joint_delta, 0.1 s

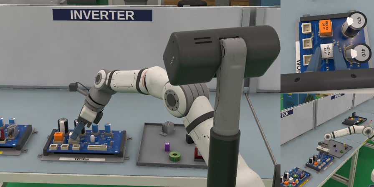R joints -36 42 65 29 55 -63, 600 504 858, 4 52 -85, 100 -7 1, 23. Torso joints 278. Camera -789 309 1578, 92 -2 -38, -2 -100 0

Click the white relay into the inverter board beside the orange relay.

R498518498487502506477 T499
